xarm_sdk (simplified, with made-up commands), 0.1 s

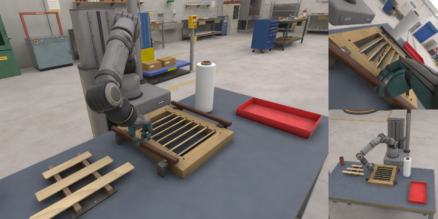R 417 -193 56, -5 0 -100, 1 100 0, 12, tips 11 25 104, 20 49 105, 6 50 105. Base. Camera 859 -496 420, -66 61 -44, 69 72 -3
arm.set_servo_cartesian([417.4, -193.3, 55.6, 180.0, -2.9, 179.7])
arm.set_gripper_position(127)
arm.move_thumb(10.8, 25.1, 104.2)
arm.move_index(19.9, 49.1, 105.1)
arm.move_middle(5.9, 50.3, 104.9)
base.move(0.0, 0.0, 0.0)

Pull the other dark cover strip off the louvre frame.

arm.set_servo_cartesian([417.3, -193.2, 60.3, 180.0, -2.9, 175.7])
arm.set_gripper_position(0)
arm.move_thumb(12.1, 36.0, 101.2)
arm.move_index(19.2, 44.3, 103.2)
arm.move_middle(5.4, 44.4, 102.4)
base.move(0.1, 0.0, 0.0)
